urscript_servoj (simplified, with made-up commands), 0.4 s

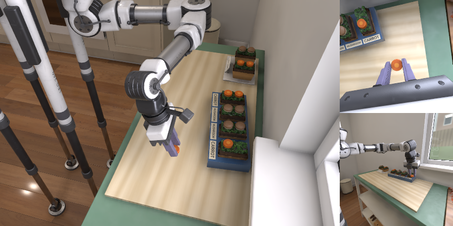R joints 0 94 90 117 105 94 -107, 541 -388 943, 34 -6 -94, -17 -99 0, 29. Torso joints 655. Base. Camera 547 -846 1545, -3 70 -71, 100 4 0
servoj([0.0074, 1.6491, 1.5697, 2.0370, 1.8329, 1.6380, -1.8678])
rq_move(189)
set_torso([0.655])
set_base([0.000, 0.000, 0.0000])

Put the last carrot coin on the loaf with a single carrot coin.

servoj([-0.1357, 1.6466, 1.5815, 1.9016, 1.8522, 1.5512, -1.6287])
rq_move(191)
set_base([0.000, 0.000, -0.0001])
